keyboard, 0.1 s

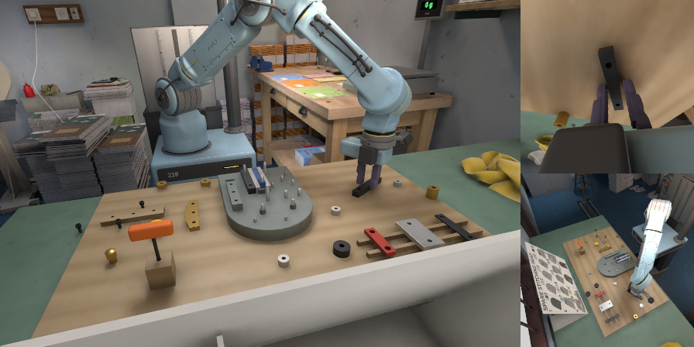R 237 315 576, 0 100 0, -67 0 75, 21. Camera 349, -2 44 90, 100 4 0

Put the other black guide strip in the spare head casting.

> x21
